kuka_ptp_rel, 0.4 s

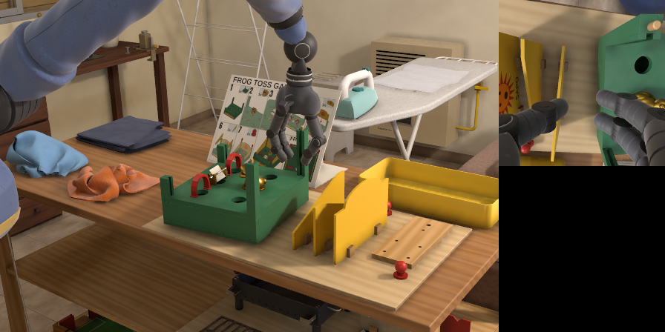R joints 5 126 -29 111 -53 28 36, 474 -747 225, 2 6 -100, 29 95 7, 32, tips 0 -28 176, 15 26 178, -15 26 178. Torso joints 659. Base. Camera -1088 -1122 807, 89 28 -35, 29 -96 -4

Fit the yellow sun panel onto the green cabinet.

PTP_REL {A1 -2.54, A2 -1.15, A3 -3.90, A4 -11.90, A5 0.29, A6 4.94, A7 -8.78}
GRIP(31.9)
